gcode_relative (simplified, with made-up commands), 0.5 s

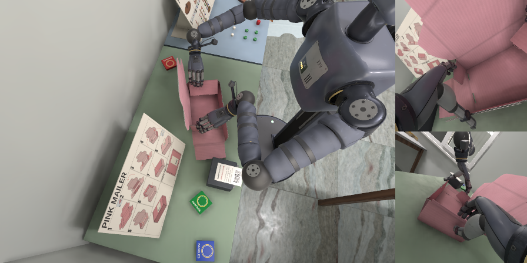R 493 -178 70, -1 43 -90, -3 90 43, 26, tips 15 26 124, 21 67 125, 4 68 125, -12 68 122, -27 70 109. L 441 54 67, 3 0 -100, -98 -20 -3, 96, tips 15 26 114, 21 -126 110, 3 -125 112, -12 -121 113, -28 -118 92. Base. Camera 546 470 973, -3 -38 -92, -100 6 1

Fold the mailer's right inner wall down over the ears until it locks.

T1 G91 G1 X0.0 Y0.0 Z0.0 A0.0 B0.0 C0.0 S24.6
T1 M100 (middle) -0.2 -1.1 0.4
T2 G91 G1 X-1.1 Y-13.5 Z-3.1 A-0.1 B0.8 C9.7 S96.0
T2 M100 (thumb) -0.4 -3.3 2.1
T2 M100 (index) 0.5 1.5 0.9
T2 M100 (middle) -0.6 1.2 0.8
T2 M100 (ring) 0.1 1.0 0.9
T2 M100 (little) -0.2 1.4 0.6
